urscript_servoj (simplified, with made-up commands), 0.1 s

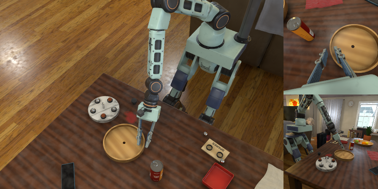R joints 26 56 26 105 27 -7 119, 651 1 54, 53 17 -83, 31 -95 0, 28. Torso joints 334. Camera 1171 373 1147, -52 -38 -76, -58 81 -1
servoj([0.4610, 0.9688, 0.4579, 1.8273, 0.4633, -0.1224, 2.0692])
rq_move(203)
set_torso([0.334])

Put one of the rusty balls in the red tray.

servoj([0.4612, 0.8701, 0.4278, 1.8643, 0.5185, -0.0821, 2.0918])
